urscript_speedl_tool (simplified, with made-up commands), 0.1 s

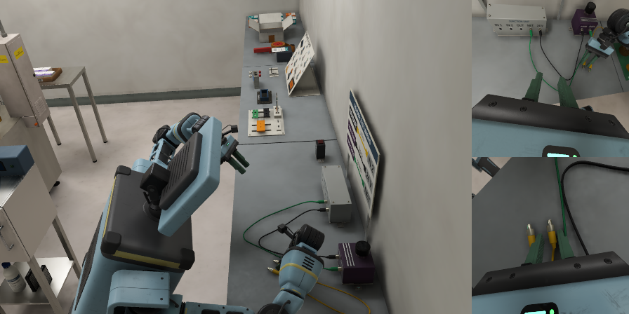R 63 1148 982, -42 86 28, 55 -1 84, 27. L -49 909 1246, 64 74 -23, -35 0 -94, 32. Base. Camera 1163, -5 57 82, 100 9 0

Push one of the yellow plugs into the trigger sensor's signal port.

right: speedl(in_tool([0.000, 0.000, 0.000, 0.00, 0.00, 0.00]), a=5)
right: rq_move(193)
left: speedl(in_tool([0.000, 0.000, 0.000, 0.00, 0.00, 0.00]), a=5)
left: rq_move(181)
set_base([0.000, 0.000, 0.00])
